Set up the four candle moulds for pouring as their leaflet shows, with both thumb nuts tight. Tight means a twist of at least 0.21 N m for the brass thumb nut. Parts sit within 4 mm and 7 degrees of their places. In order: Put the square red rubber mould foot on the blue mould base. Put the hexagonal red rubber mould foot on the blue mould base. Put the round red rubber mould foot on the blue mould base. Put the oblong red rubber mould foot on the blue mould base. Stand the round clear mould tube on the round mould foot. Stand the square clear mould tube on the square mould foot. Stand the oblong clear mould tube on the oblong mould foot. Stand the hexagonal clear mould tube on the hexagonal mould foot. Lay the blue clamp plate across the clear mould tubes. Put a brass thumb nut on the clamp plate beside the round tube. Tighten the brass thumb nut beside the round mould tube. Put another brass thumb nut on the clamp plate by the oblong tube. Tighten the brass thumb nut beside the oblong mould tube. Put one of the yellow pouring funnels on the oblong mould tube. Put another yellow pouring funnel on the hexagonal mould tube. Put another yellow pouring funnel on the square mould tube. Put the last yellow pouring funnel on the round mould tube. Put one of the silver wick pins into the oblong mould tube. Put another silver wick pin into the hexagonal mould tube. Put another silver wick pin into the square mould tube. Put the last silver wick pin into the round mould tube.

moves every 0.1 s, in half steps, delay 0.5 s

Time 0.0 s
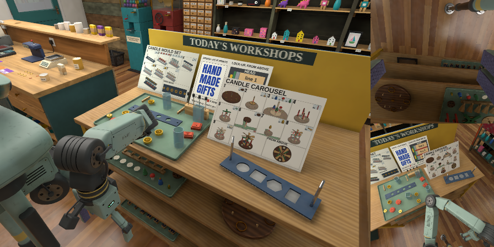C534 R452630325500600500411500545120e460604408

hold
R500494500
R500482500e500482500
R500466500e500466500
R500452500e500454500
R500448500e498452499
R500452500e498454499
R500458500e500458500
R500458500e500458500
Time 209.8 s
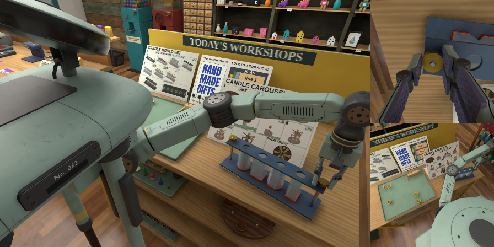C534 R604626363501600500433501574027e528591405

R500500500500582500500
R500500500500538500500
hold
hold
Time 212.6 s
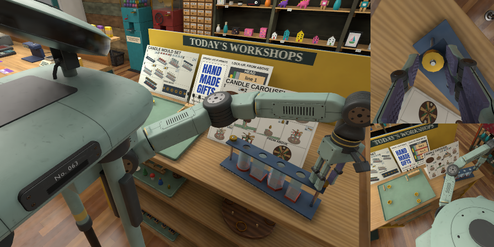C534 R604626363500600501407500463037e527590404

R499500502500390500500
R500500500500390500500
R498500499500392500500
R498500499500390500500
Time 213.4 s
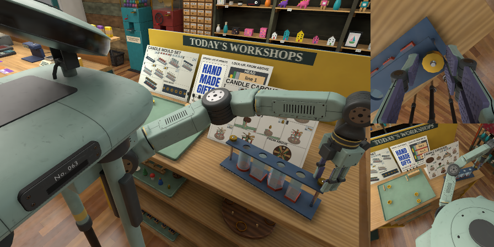C534 R604627363500600500540500408037e526586404

R500500500500390500500
R500500500500392500500
R500500500500390500500
R500500500500418500500
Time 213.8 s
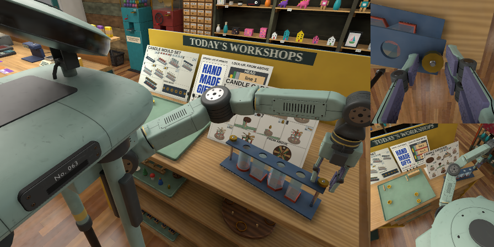C534 R604626363500600500594500465037e525585404

R498500499500462500500
hold
R500500500500500500500
R502500501500500500480
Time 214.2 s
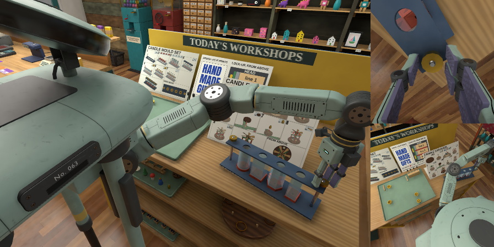C534 R604627363500600500590500543037e525582403

hold
R500500500
hold
hold
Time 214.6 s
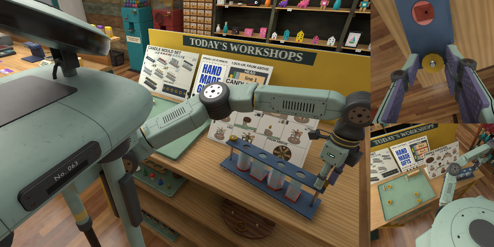C534 R603627363500600500582500558037e524582403

hold
hold
R500500500500510500500
R500500500500524500500
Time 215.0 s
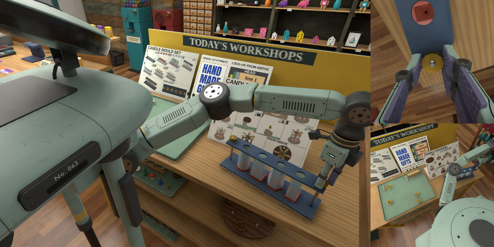C534 R604627363500600500582500558028e524582403

R500500500500552500500
R500500500500584500500
R500500500500602500500
R500500500500610500500
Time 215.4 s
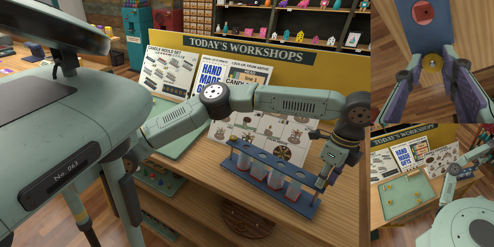C534 R604627363500600500583500555027e524582403

R500500500500610500500
R500500500500610500500
R500500500500608500500
R500500500500610500500
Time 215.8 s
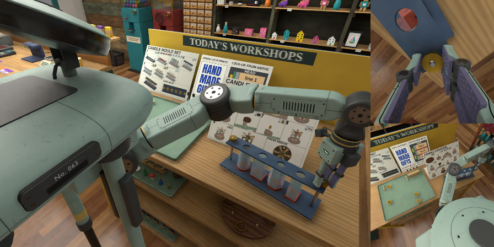C534 R604627363500600500600500505027e525583403

R500500500500608500500
R500500500500610500500
R500500500500610500500
R500500500500610500500
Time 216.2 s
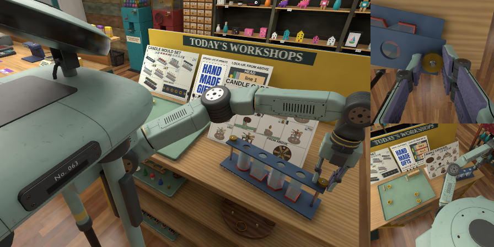C534 R604627363500600500572500431027e526586404

R500500500500608500500
R500500500500608500500
R500500500500610500500
R500500500500608500500
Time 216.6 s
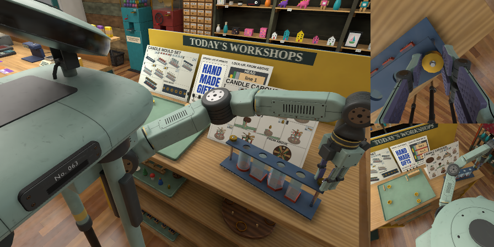C534 R604627363500600500501500400027e526587404

R500500500500610500500
R500500500500610500500
R500500500500610500500
R500500500500608500500
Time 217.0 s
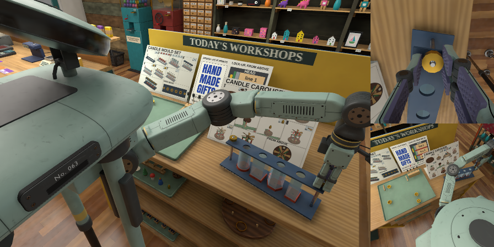C534 R604627363500600500429500430027e527589404

R500500500500610500500
R500500500500610500500
R500500500500608500500
R500500500500610500500
